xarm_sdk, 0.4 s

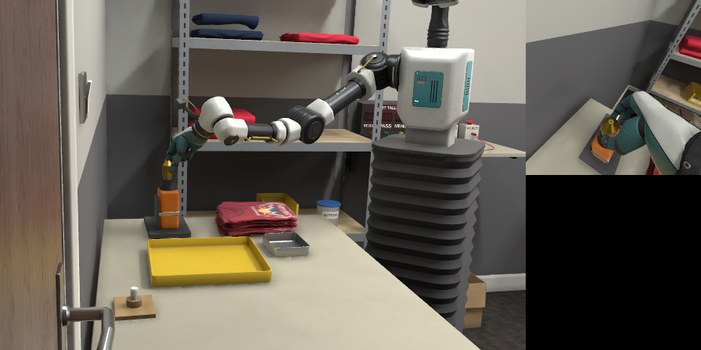R 553 -614 197, 36 -29 -88, -63 -78 0, 21, tips 16 21 125, 15 72 125, 6 44 74, -10 40 66, -22 39 60. Base. Camera 1970 397 539, -88 -44 -20, -46 89 4
arm.set_servo_cartesian([553.0, -614.4, 197.4, 179.9, -27.8, -38.7])
arm.set_gripper_position(189)
arm.move_thumb(15.6, 21.4, 124.7)
arm.move_index(15.3, 71.8, 125.3)
arm.move_middle(6.4, 43.7, 74.1)
arm.move_ring(-10.1, 40.1, 65.8)
arm.move_little(-21.6, 38.7, 59.7)
base.move(0.0, 0.0, 0.0)

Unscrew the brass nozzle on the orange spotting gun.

arm.set_servo_cartesian([552.9, -614.5, 197.4, 179.9, -27.8, -38.7])
arm.set_gripper_position(34)
arm.move_thumb(15.9, 32.8, 122.9)
arm.move_index(15.8, 61.4, 123.6)
arm.move_middle(6.5, 43.7, 72.1)
arm.move_ring(-10.1, 40.0, 64.3)
arm.move_little(-20.6, 38.7, 57.7)
